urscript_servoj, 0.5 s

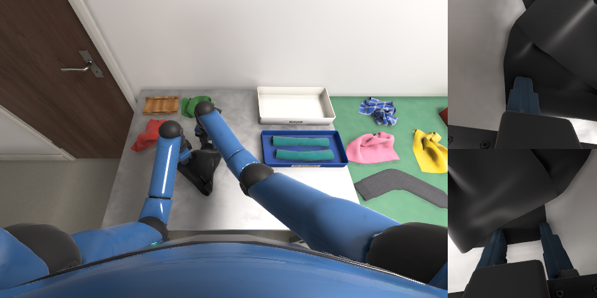R joints -30 36 54 0 -91 -132, 566 66 14, 0 0 -100, 31 95 0, 44. L joints -6 8 98 2 -106 -45, 478 167 15, 0 -4 -100, -79 -62 2, 0. Torso joints 727. Base. Head 0 60. Camera 95 0 785, 50 0 -87, 0 -100 0
servoj([-0.5254, 0.6339, 0.9476, -0.0020, -1.5817, -2.3060]) # right
rq_move(136) # right
servoj([-0.1005, 0.1333, 1.7159, 0.0386, -1.8437, -0.7923]) # left
rq_move(255) # left
set_torso([0.727])
set_base([0.000, 0.000, 0.0000])
set_head([-0.0009, 1.0503])

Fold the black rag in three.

servoj([-0.5236, 0.6337, 0.9420, -0.0017, -1.5760, -2.3078]) # right
rq_move(152) # right
servoj([-0.0990, 0.1341, 1.7072, 0.0411, -1.8380, -0.7937]) # left
set_base([0.000, 0.000, 0.0001])
